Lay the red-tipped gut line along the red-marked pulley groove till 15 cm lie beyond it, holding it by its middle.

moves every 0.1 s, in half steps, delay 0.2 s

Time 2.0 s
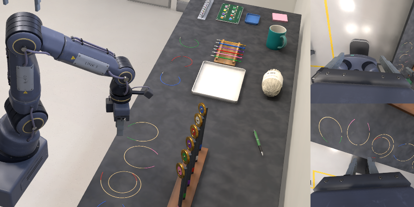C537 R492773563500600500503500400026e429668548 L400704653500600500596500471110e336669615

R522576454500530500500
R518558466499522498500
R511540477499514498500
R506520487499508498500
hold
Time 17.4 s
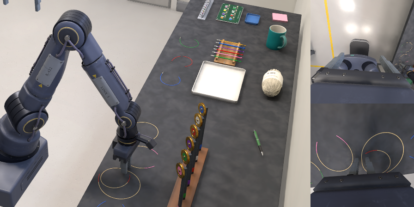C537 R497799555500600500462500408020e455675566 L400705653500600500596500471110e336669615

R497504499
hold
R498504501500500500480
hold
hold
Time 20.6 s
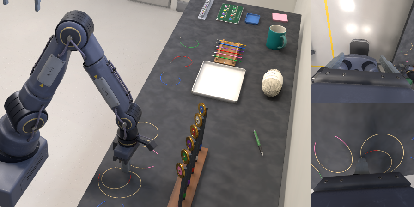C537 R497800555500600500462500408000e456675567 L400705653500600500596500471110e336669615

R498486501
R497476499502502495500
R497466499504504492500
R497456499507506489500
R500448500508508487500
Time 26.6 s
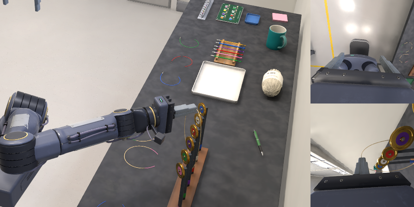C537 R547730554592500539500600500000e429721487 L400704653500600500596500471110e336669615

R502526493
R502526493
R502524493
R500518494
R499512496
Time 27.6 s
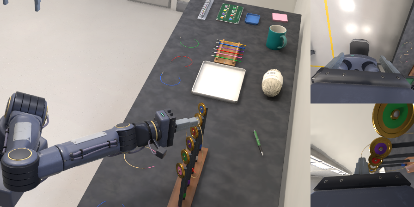C537 R549740551592500539500600500000e430732485 L400704653500600500596500471110e336669615

hold
hold
hold
hold
hold
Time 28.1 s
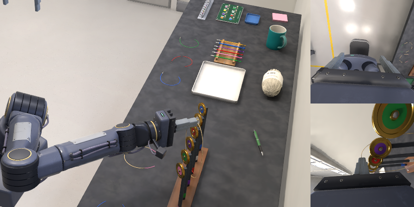C537 R548740551592500539500600500000e430732484 L400704653500600500596500471110e336669615

hold
hold
R496500508
R492502513
R491502516
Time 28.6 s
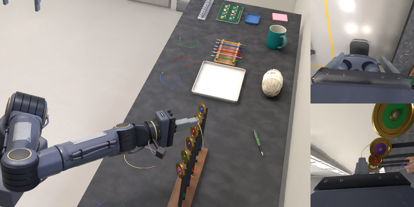C537 R548740552592500539500600500000e430732485 L400704653500600500596500471110e336669615

R491502516
R491504516
R492504513
R492504513
R492506513
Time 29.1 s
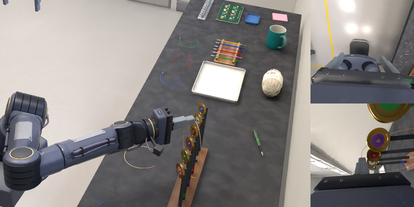C537 R546741556592500539500600500000e431731485 L400704653500600500596500471110e336669615

R493508511
R493508511
R494508508
R494510508
R494512508
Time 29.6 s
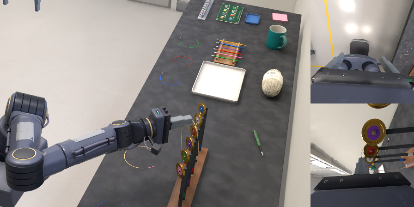C537 R545744559592500539500600500000e433732485 L400704653500600500596500471110e336669615

R494512508500498500500
R494514508495498498500e507504502
R494518508488498496500e508496504
R495524510484498497500e507494502
R495526510480498497500e510496503
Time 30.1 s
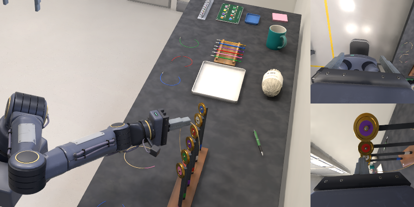C537 R544748561592500540501600496000e434734485 L400704653500600500596500471110e336669615

R494528513480498497500
R494528513480498497500
R493532511475498496500
R495534510471498496500
R495538510470498494500
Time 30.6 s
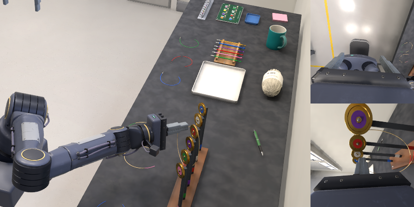C537 R543757564591506541506596473000e437732486 L400704653500600500596500471110e336669615

R496538512470498494500
R496538512470498494500
R495538510469496496500
R495538510469496496500
R497536510470498494500
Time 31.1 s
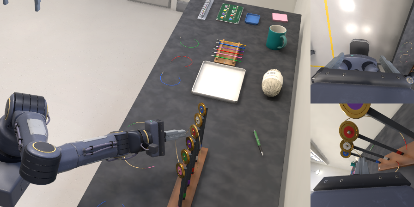C537 R543767567590512541511586450000e443728489 L400704653500600500596500471110e336669615

R497534510473498495500
R496528508477498495500
R496520506482498498500
R497514503489500500500
R499506503496500499500
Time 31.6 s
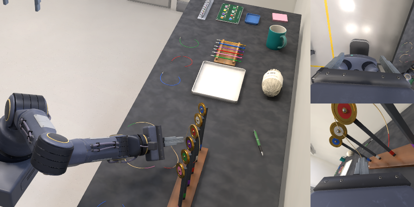C537 R542776569590517539516571432000e450724493 L400704653500600500596500471110e336669615

R498500501
hold
hold
hold
hold
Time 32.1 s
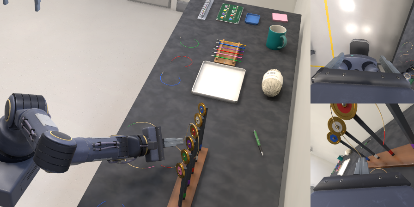C537 R542777569590518539516570430000e450723493 L400704653500600500596500471110e336669615

hold
hold
hold
hold
hold
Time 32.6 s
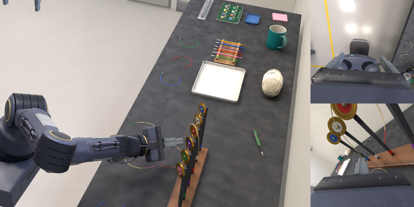C537 R542777569590518539516570430000e450723493 L400704653500600500596500471110e336669615

hold
R498498501500500500533
hold
hold
hold
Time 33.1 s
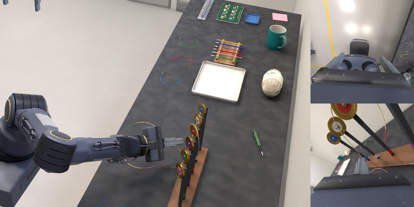C537 R542777569590518539516570430000e451723493 L400704653500600500596500471110e336669615

hold
hold
hold
hold
R496498499
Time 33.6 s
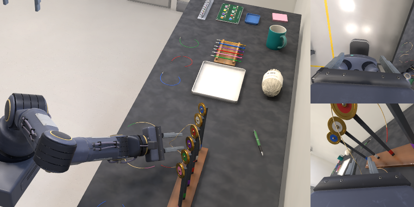C537 R542777569590518539516570430033e451723493 L400704653500600500596500471110e336669615

R485496495
R473492489
R466490487
R463486486
R463478486
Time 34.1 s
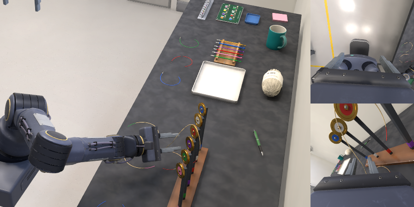C537 R538776567590518539516570430033e446722492 L400704653500600500596500471110e336669615

R465466485
R465446485
R465430485
R466428487
R468434488499500498500
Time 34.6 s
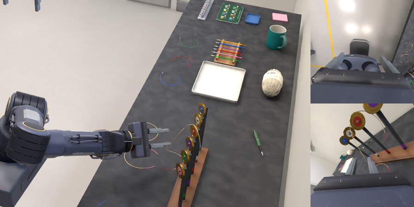C537 R527762563590518539516570430033e430711492 L400704653500600500596500471110e336669615

R475450490
R483466493
R492482496
hold
hold
